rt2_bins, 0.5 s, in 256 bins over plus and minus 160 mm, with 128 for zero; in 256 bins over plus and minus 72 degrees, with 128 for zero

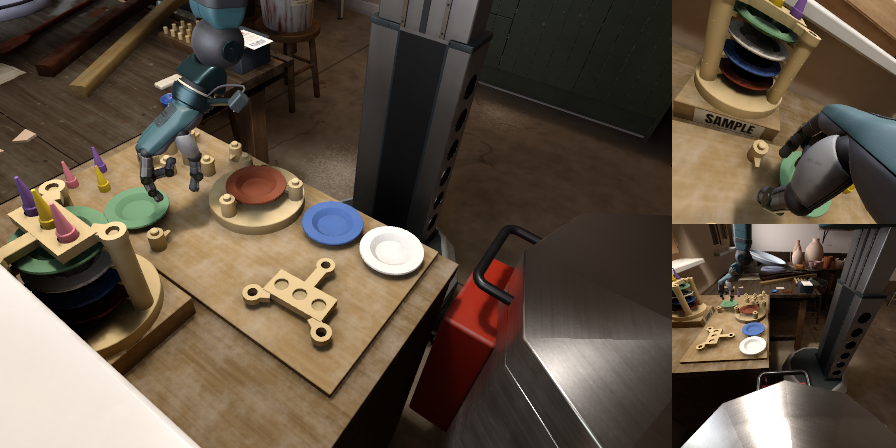R 604 -73 818, 8 16 -98, 91 -40 1, 25, tips 15 20 124, 15 77 126, 6 43 74. Camera 912 448 1294, -60 -40 -70, -60 80 5

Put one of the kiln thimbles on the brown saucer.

0 158 116 122 125 131 131 198 128 132 128 128 124 127 129 128 128
